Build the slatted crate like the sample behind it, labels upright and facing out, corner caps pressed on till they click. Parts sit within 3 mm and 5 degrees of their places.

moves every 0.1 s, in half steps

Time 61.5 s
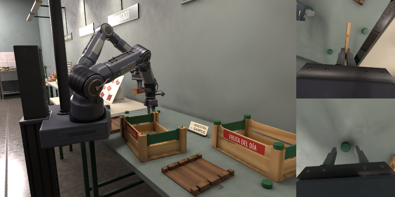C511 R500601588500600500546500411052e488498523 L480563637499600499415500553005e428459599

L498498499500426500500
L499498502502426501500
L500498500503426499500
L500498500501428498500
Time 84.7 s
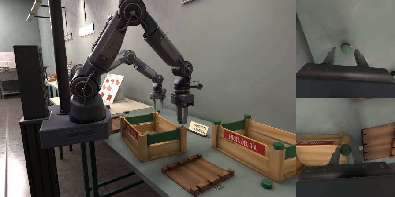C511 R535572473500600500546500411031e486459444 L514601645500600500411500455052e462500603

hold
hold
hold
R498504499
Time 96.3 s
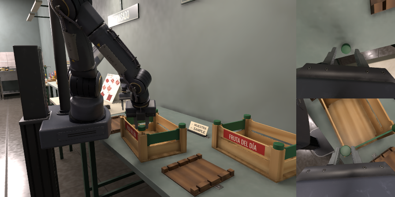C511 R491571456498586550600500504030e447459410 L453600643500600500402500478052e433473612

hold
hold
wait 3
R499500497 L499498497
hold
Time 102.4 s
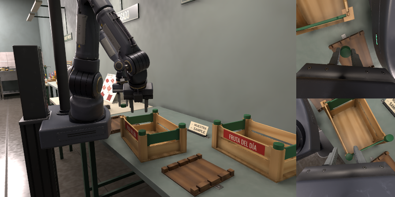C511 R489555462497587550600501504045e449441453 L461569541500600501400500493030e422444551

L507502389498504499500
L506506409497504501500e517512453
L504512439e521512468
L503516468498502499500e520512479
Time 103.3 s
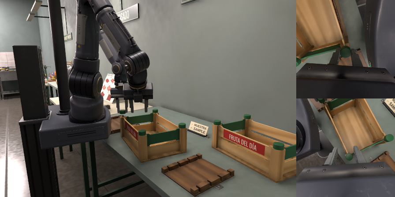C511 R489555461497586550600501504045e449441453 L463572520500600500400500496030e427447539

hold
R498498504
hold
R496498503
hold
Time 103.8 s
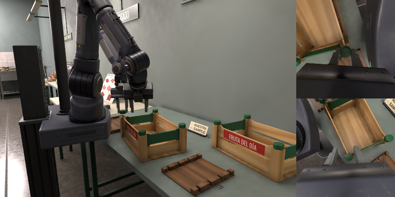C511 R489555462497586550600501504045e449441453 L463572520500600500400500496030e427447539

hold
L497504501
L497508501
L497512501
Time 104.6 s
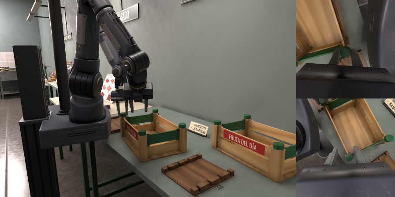C511 R489555462497586550600501504045e449441453 L463577520500600500400500496030e430449536

L497516501
L497516501
R499500502 L497518501
L497520501
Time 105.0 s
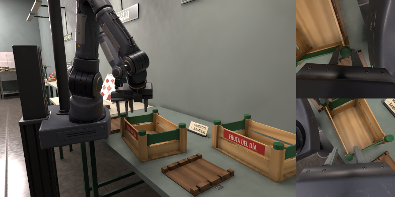C511 R489555462498586550600500504045e449441453 L463577520500600500400500496031e431449536

hold
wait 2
L497508501
L497502501500500500515
L497500501
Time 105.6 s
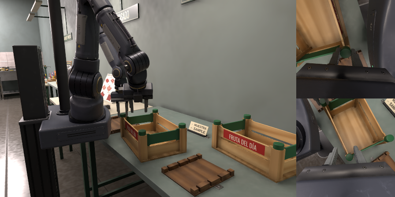C511 R489555462497586550600501504045e449441453 L463577520500600500400500496030e431449536

hold
hold
hold
hold
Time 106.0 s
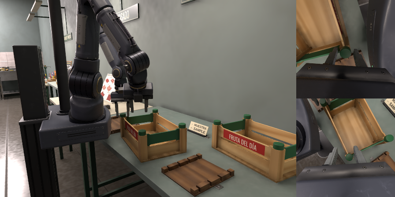C511 R489555462497586550600501504045e449441453 L463577520500600500400500496045e431449536

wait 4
L498500504
hold
hold
hold
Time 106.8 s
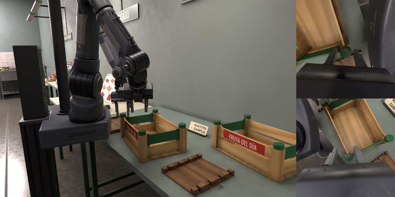C511 R489555462497586550600501504045e449441453 L463577521500600500400500496045e431449536

L495492506
L492482516500500500524
L483458538
L473434562
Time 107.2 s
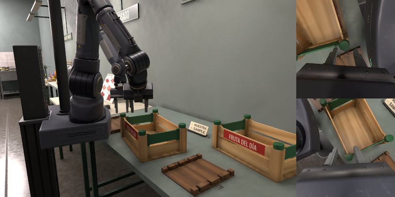C511 R489555462497586550600501504045e449441453 L461571526500600500400500496045e427446540

L464420580
L461422590
L462440588
L467464575
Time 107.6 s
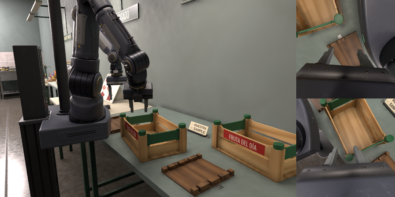C511 R489555462497586550600501504045e449441453 L454557543500600499400500496069e407440560

L476484551
L488494528
L495500511
hold
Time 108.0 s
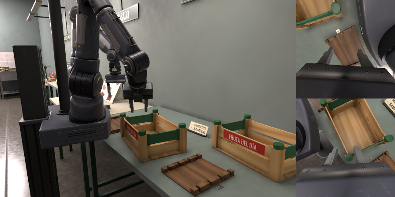C511 R489555462497586550600501504045e449441453 L451556548500600500400500496069e401440567

L499500502500500500500
hold
hold
L498500499
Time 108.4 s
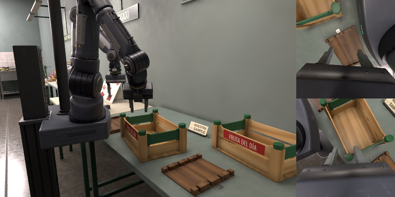C511 R489555462497587550600501504045e449441453 L451556549500600500400500496069e401440567

hold
hold
hold
hold
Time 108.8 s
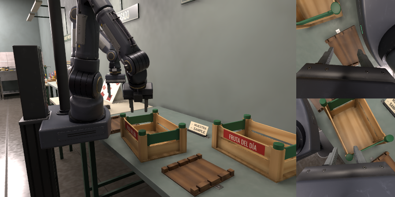C511 R489555462497587550600501504045e449441453 L451556548500600500400500496069e401440567

hold
hold
hold
hold
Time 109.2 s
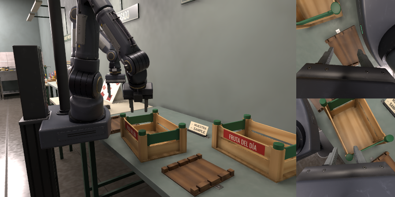C511 R489555462497587550600501504045e449441453 L451556548500600500400500496069e401440567

done
